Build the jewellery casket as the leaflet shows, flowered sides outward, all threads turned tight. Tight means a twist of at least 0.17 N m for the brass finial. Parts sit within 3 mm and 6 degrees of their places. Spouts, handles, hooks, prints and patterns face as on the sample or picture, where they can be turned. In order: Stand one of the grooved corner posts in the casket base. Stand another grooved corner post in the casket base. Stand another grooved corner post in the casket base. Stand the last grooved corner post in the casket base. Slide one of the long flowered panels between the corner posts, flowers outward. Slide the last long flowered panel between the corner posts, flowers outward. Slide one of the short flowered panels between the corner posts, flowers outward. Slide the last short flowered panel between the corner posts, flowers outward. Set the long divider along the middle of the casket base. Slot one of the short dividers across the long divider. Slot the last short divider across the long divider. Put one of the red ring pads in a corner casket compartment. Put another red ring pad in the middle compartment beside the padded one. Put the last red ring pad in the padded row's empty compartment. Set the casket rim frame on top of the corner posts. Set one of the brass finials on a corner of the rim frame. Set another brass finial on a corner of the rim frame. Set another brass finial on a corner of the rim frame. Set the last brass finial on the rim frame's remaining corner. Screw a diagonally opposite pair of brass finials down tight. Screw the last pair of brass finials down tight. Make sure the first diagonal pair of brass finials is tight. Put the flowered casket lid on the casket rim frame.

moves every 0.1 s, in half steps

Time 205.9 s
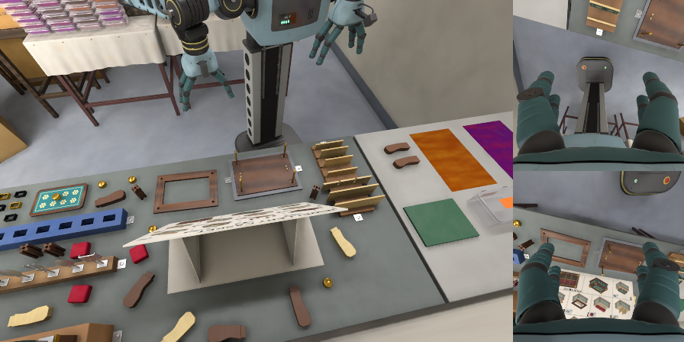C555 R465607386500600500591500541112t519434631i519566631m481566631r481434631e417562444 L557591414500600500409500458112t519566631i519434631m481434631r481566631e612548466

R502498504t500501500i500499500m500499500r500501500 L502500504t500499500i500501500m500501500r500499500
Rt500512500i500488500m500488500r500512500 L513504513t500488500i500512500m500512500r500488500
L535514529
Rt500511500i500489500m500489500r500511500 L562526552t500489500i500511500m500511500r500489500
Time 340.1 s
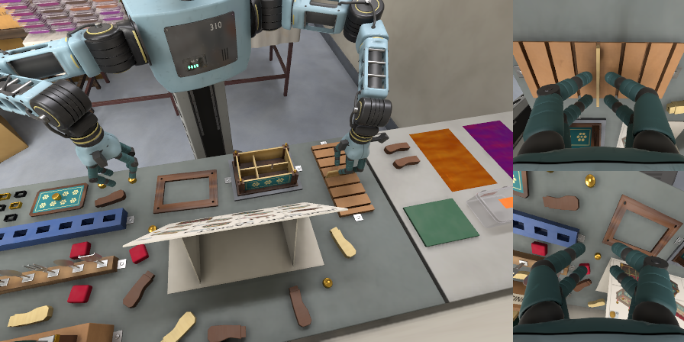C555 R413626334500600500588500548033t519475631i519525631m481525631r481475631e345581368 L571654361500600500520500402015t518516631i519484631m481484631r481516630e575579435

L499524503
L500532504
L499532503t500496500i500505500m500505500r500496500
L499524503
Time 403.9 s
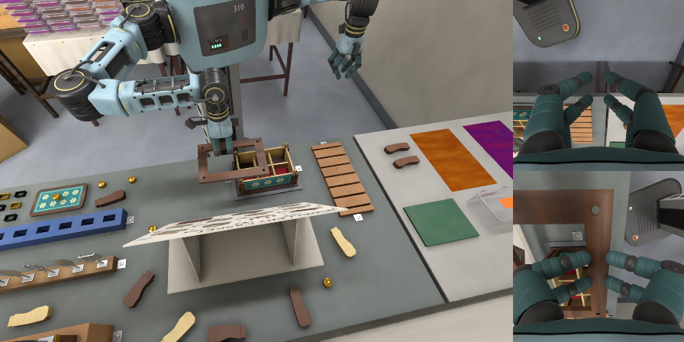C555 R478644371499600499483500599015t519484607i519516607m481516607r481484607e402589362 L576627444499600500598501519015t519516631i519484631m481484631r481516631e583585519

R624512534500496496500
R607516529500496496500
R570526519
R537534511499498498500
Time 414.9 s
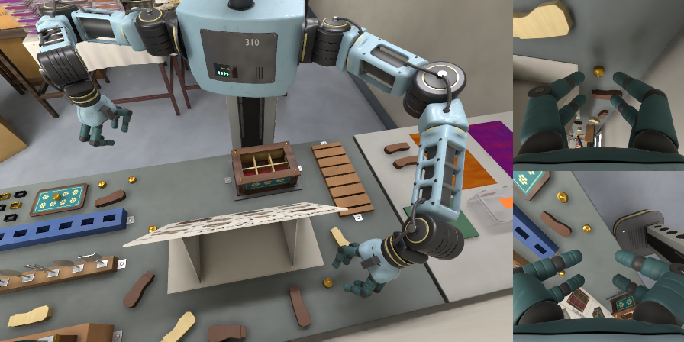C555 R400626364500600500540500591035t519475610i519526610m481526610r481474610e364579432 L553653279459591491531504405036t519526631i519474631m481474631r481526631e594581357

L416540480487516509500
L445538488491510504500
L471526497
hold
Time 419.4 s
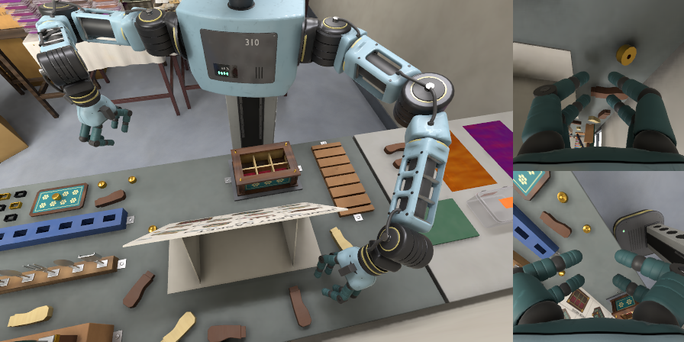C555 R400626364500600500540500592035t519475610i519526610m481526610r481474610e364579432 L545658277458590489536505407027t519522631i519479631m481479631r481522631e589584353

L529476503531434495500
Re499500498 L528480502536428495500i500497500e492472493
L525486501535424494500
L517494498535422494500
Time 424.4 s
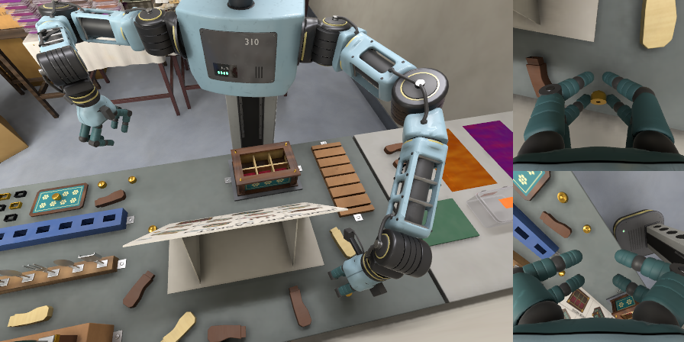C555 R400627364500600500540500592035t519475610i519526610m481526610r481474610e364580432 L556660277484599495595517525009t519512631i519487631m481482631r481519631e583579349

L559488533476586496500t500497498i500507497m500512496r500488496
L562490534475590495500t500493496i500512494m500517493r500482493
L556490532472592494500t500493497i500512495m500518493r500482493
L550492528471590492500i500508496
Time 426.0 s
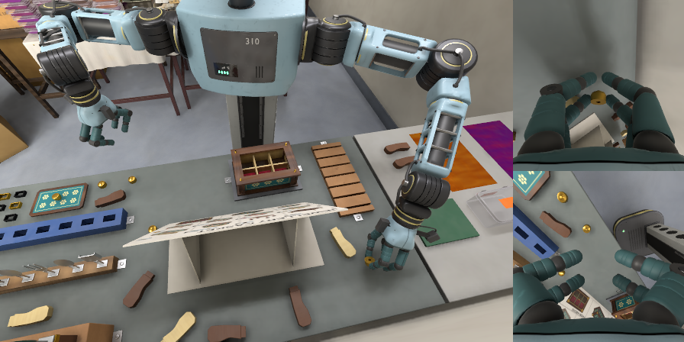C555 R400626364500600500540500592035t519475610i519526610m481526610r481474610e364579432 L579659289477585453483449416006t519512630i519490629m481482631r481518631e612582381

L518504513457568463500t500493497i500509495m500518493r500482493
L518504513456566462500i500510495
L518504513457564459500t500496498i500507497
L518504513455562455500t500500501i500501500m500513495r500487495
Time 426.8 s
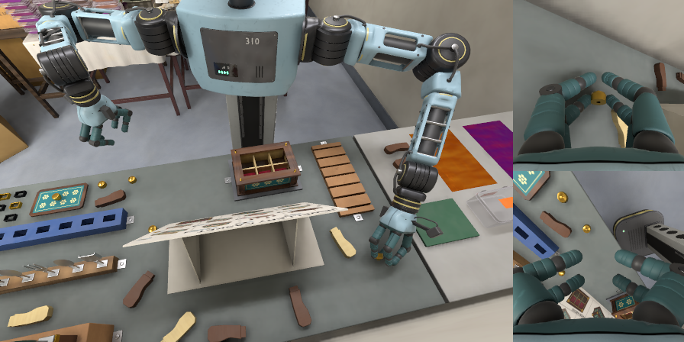C555 R400626364500600500540500592035t519475610i519526610m481526610r481474610e364579432 L585661292475567430413453486005t519511629i519490629m481483631r481518631e616585394

L517504512460546451500t500493497i500510496m500518493r500482493
L512502510469534462500
L508502507478524473500t500497499
L507500505483518479500t500503502i500496502m500508498r500492498
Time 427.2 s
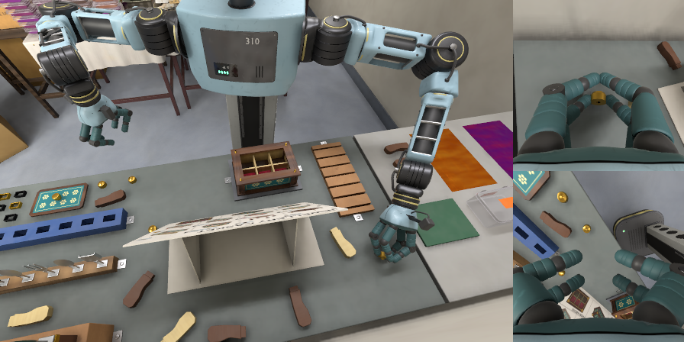C555 R400626364500600500540500592035t519475610i519526610m481526610r481474610e364579432 L588661293474560424404473512000t519508628i519495627m481483631r481517631e617585397

L507500505484516481500t500505502i500493502m500505498r500494498
L505500506486516480500i500494502e501506506
L505502506483516479500t500499499i500501499m500512496r500488496e499508507
L505502506481518476500t500493497i500509496m500518493r500483493e500506504
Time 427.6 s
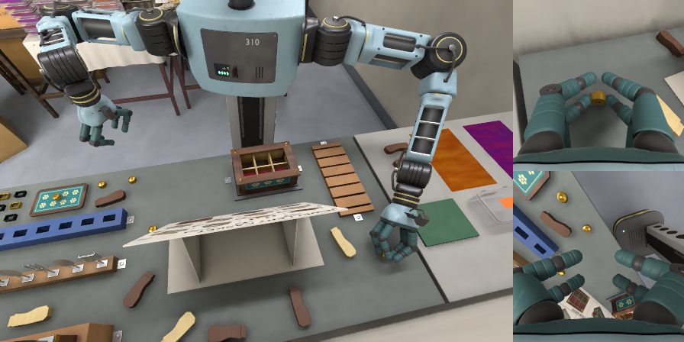C555 R400626364500600500540500592035t519475610i519526610m481526610r481474610e364580432 L589661294473556422404486524003t519510629i519491628m481483631r481517631e617586398

L507502505478518473500i500510496r500482493e498502501
L506502504484514477500i500507497e500500500
L502500504t500502501i500498501m500510497r500490497
Lt500505502i500493502m500506498r500495498
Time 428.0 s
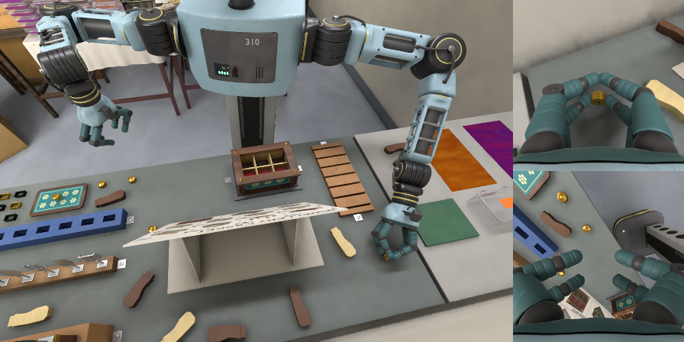C555 R400626364500600500540500591035t519475610i519526610m481526610r481474610e364580432 L589662294473552419405499531000t519509628i519494627m481483631r481517631e617586398

Li500494502
Lt500501500i500500501m500510496r500490496
Lt500495498i500508497m500516494r500483494
Lt500493497i500510496m500518493r500482493
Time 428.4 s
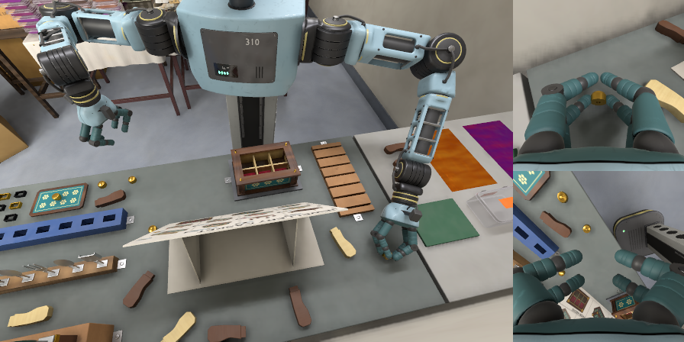C555 R400626364500600500540500592035t519475610i519526610m481526610r481474610e364580432 L589662294473552419405500531000t519509628i519494627m481483631r481517631e617586398

Lt500495498m500517493
hold
Lt500503502i500496502m500508498r500492498
Lt500505502i500493503m500505499r500494499
hold
L501498502497500499500t500499499i500501499m500511496r500489496
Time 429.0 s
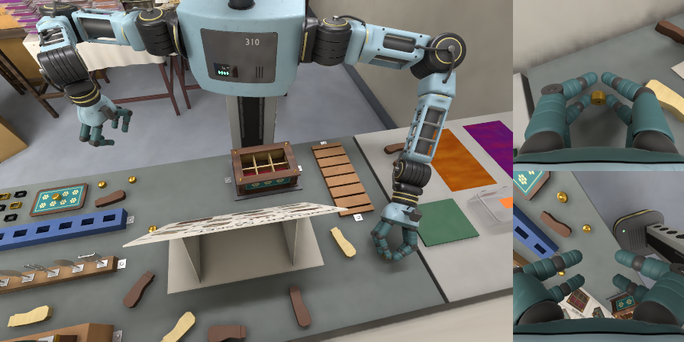C555 R400626364500600500540500592035t519475610i519526610m481526610r481474610e364580432 L589662294473552419405500531005t519512630i519490629m481482632r481518631e617586398

L501504502494500501500t500494497i500509496m500517493r500483493
L502508504488500504500t500493497i500510495m500518493r500482493
L500510504488500504500i500507497
L500510504t500498500i500503499m500516494r500485494
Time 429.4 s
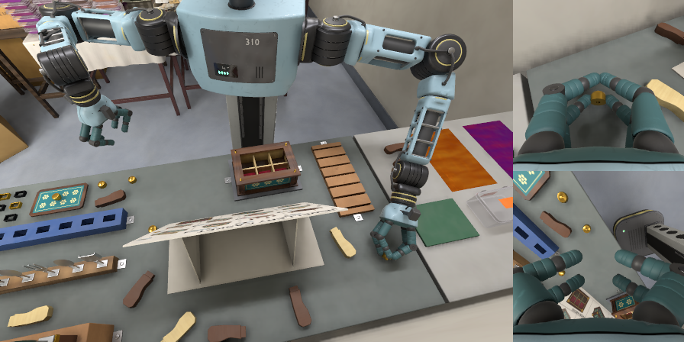C555 R400626364500600500540500592035t519475610i519526610m481526610r481474610e364580432 L590663294472548417405500531000t519508628i519495627m481483631r481517631e617587397

Lt500505502i500493502m500506498r500495498
Lt500505502i500493502
Lt500506502i500492503m500503499r500497499
Lt500510502i500488503m500497500r500503500
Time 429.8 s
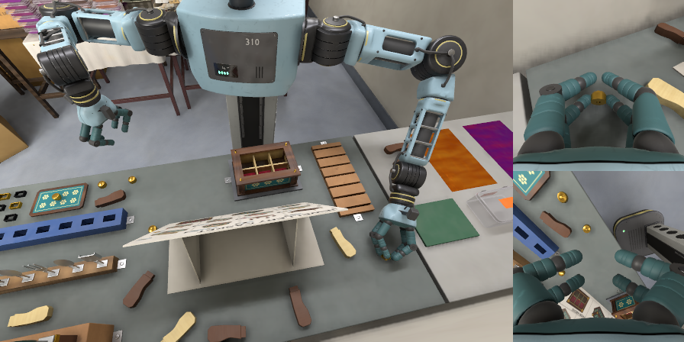C555 R400626364500600500540500592035t519475610i519526610m481526610r481474610e364580432 L590663294472546416405500531007t519512630i519489629m481482631r481518631e617587396

Lt500514501i500485502m500492500r500508500
Lt500512501i500487501m500491500r500509500
Lt500507500
Lr500503500
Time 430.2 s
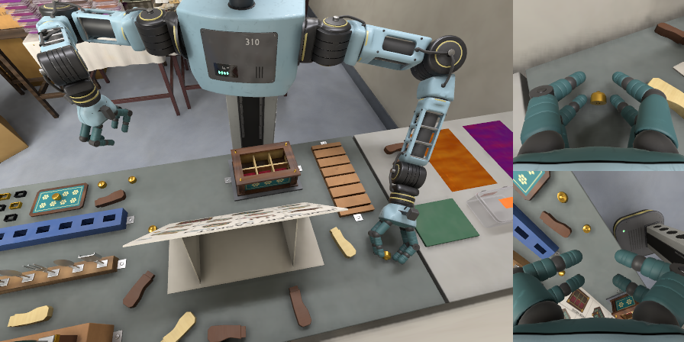C555 R400626364500600500540500591035t519475610i519526610m481526610r481474610e364580432 L590664294472546416405500531035t519526631i519475631m481474631r481526631e617587396

hold
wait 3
L500498500505500497500
L499498498512500496500
L501498497517500494500
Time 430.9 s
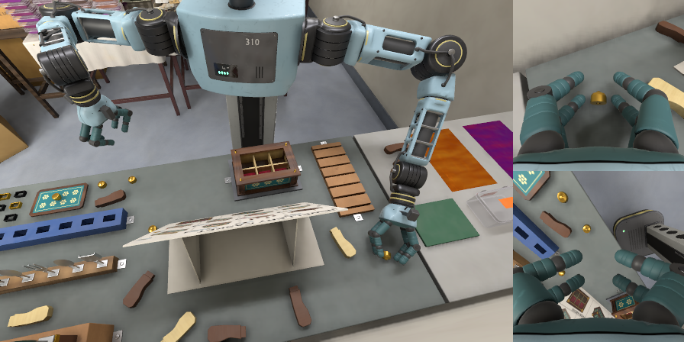C555 R400626364500600500540500592035t519475610i519526610m481526610r481474610e364580432 L590664294473549417405500531037t519527631i519473631m481473631r481527631e617586396

L495496498521502494500
L495496498523502493500
L498496496523500493500
L502498495529498490500
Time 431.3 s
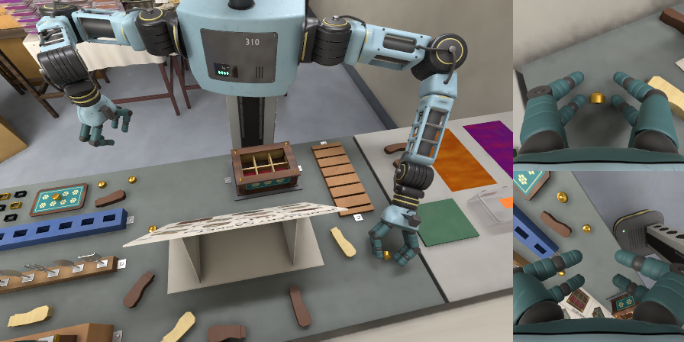C555 R400626364500600500540500592035t519475610i519526610m481526610r481474610e364580432 L589664294474560425405500532037t519527631i519473631m481473631r481527631e617586396

L500496491539498485500
L497496490553498480500
L495496489564500477500
L494498487569500477500
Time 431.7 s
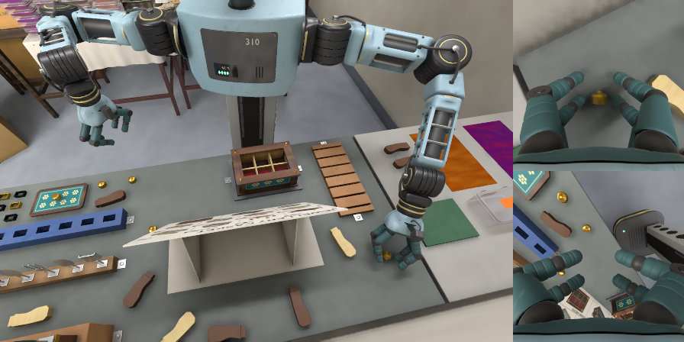C555 R400626364500600500540500591035t519475610i519526610m481526610r481474610e364580432 L589664292482581444405500532037t519527631i519473631m481473631r481527631e615584389

L494500487573500477500
Re498500501 L495500489571500476500e448522396
L493500490565500478500
L494504496555498481500
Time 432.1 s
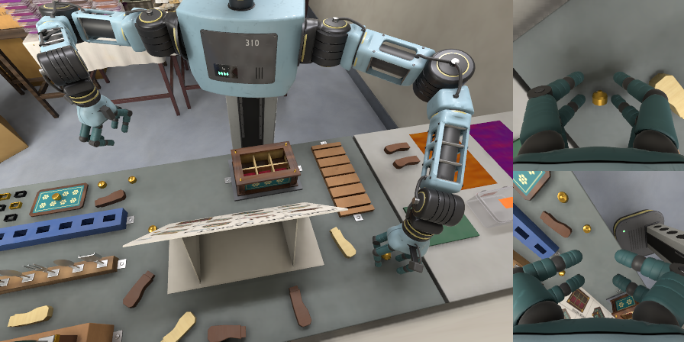C555 R400627364500600500540500592035t519475610i519526610m481526610r481474610e364580432 L589665291494598482405500532038t519527631i519473631m481473631r481527631e607585372

L495502498544498485500
L496500500530500489500
L496498500517500494500
L498498501
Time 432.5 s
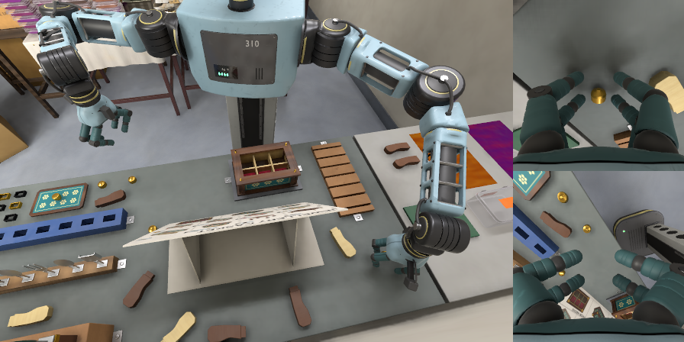C555 R400626364500600500540500592035t519475610i519526610m481526610r481474610e364580432 L588665291501600503405500532038t519527631i519473631m481473631r481527631e599586361

hold
L501500502
hold
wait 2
L500506500500502500500
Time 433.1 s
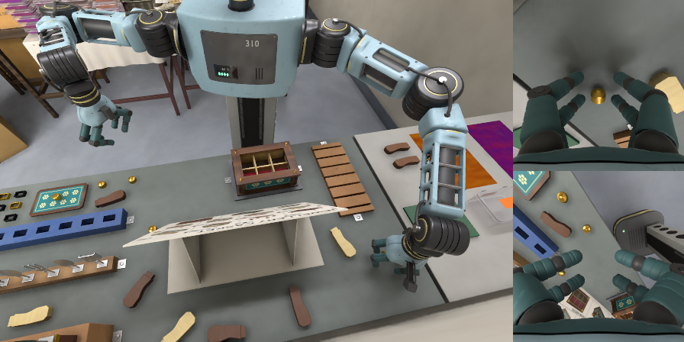C555 R400626364500600500540500591035t519475610i519526610m481526610r481474610e364580432 L588665291501600504405500531038t519527631i519473631m481473631r481527631e598587361

L500512500500504500500t500495500i500505500m500506500r500494500
L500514500
Lt500495500i500505500
Lt500495500i500505500m500506500r500494500
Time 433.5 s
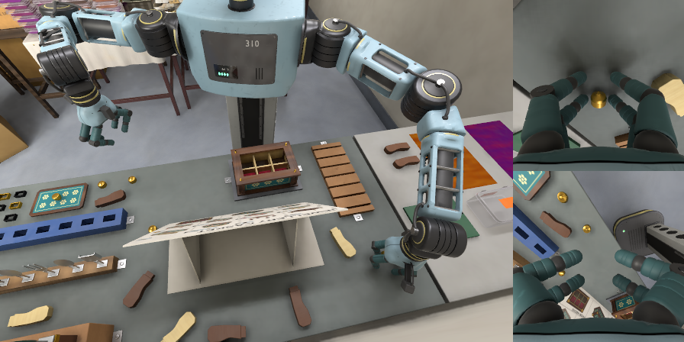C555 R400626364500600500540500591035t519475610i519526610m481526610r481474610e364580432 L588667290502600504406500533028t519522631i519478631m481478631r481522631e598587360

Lt500495500i500505500m500505500
Lt500498499i500503499m500504499r500496499
Lt500495498i500508497m500509497r500491497
Lt500492497i500513495m500514494r500486494
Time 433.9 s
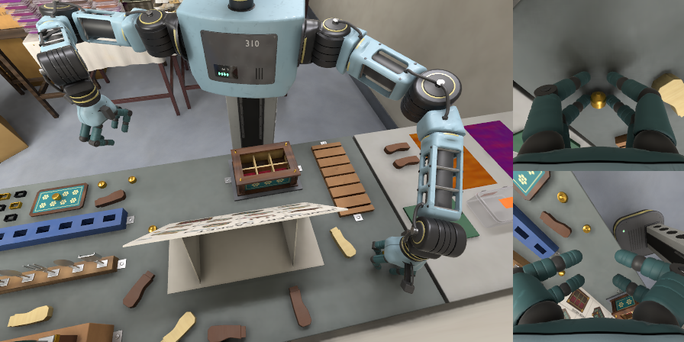C555 R400626364500600500540500591035t519475610i519526610m481526610r481474610e364580432 L588667290502600504406500533019t519518630i519483630m481482631r481518631e598587360

Lt500491497i500514495m500516494r500484494
hold
Lt500498499i500505498
Lt500507504i500489505m500500501r500500501
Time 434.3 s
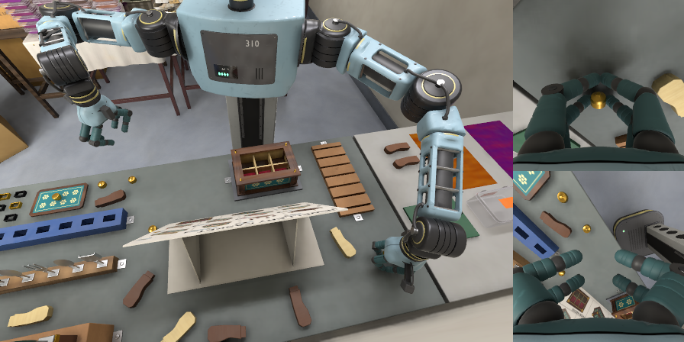C555 R400626364500600500540500592035t519475610i519526610m481526610r481474610e364580432 L588667290501600504406500533000t519509627i519495626m481483630r481517630e598587360

Li500488505
Lt500506503
Lm500502500
L501496502r500498500
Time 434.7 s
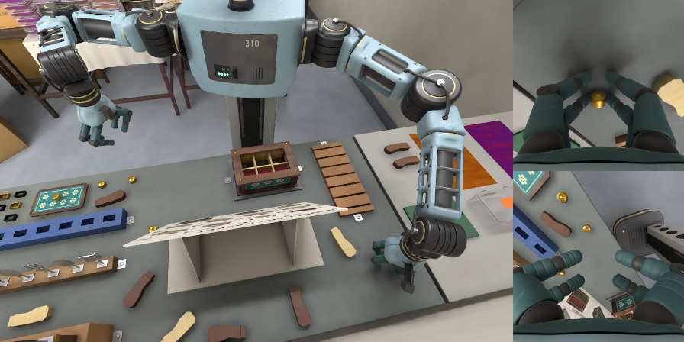C555 R400626364500600500540500591035t519475610i519526610m481526610r481474610e364580432 L588667290502600504406500533016t519516631i519484631m481481632r481519632e598587360

L501492502
L501488502m500503499r500497499
L499488503
L499490503
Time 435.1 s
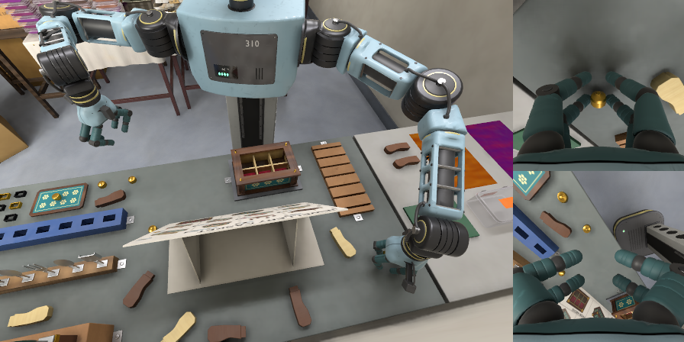C555 R400626364500600500540500592035t519475610i519526610m481526610r481474610e364580432 L588666290501600504406500533017t519517631i519483631m481482632r481518632e598587361

Lm500504499r500496499
hold
Lr500496498
hold
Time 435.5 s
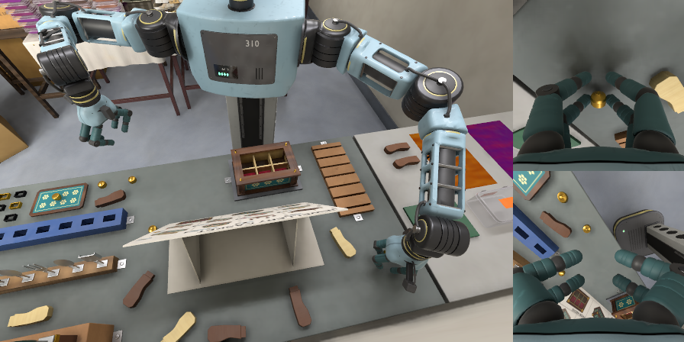C555 R400626364500600500540500591035t519475610i519526610m481526610r481474610e364580432 L588665290501600504406500533017t519517631i519483631m481482632r481518632e598587361

Lm500504499r500496498
hold
Lm500505499r500495499
L501498502495500503500t500495500i500504500m500502499r500499500
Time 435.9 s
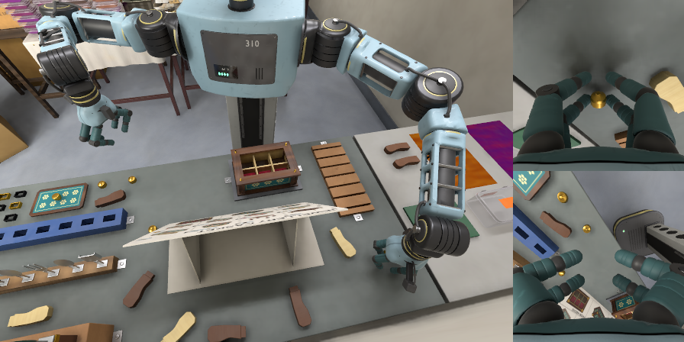C555 R400626364500600500540500592035t519475610i519526610m481526610r481474610e364580432 L588665290501600504406500533017t519517631i519483631m481482632r481518631e598587361

L501496502487500505500r500499500
L503494505473500509500t500499500i500501500m500503499
L503492510458500514500t500498499i500503499m500508498r500493498
L504492512446500521500t500495497i500509496m500514495r500487495
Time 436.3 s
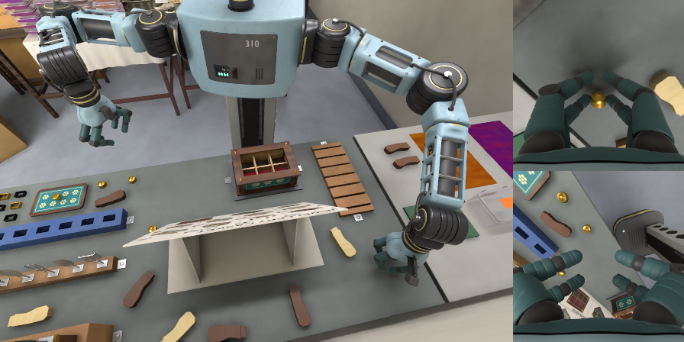C555 R400627364500600500540500592035t519475610i519526610m481526610r481474610e364580432 L589665290497600490406501533011t519513631i519486631m481482631r481519631e604586367

L503490514436500523500t500491496i500514494m500518493r500482493
L504490516432500525500i500511495
L504492516430500526500
L504494516429502527500t500503501i500496501m500508497r500492497
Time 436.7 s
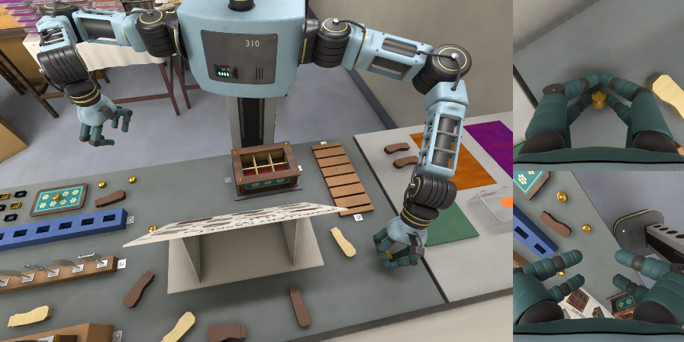C555 R400626364500600500540500591035t519475610i519526610m481526610r481474610e364580432 L589663291485587454406501533000t519507628i519495627m481484631r481518631e614586386

L502498517429502527500t500505501i500493502m500505498r500495498
L510498515435498522500t500504501i500494502
L507500514450498516500t500499499i500501499m500511496r500489496
L502502513462500514500t500494497i500509496m500517493r500483493
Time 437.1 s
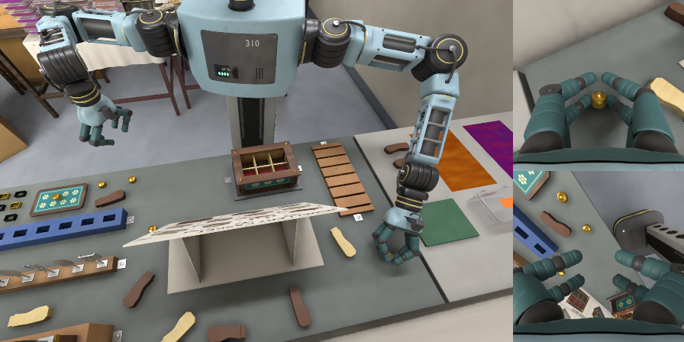C555 R400626364500600500540500591035t519475610i519526610m481526610r481474610e364580432 L590663293475562425405501532005t519511629i519490629m481483631r481518631e617586396

L496502511471502513500t500494498i500510496m500518493r500482494
L498504510474502511500r500483494
L500504509471502510500t500501501i500499501m500511496r500489497
L502506508473500509500t500505502i500493503m500505499r500495499
